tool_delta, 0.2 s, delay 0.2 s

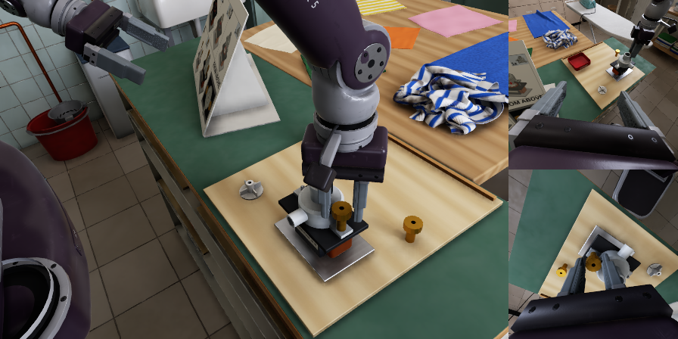R 69 388 353, 0 100 0, -96 0 27, 32. L -213 246 605, 82 56 -14, -23 8 -97, 94. Base. Camera 1393, -9 65 76, 99 14 0

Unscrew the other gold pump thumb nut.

R500500500499500605500 L500500500 B500500500
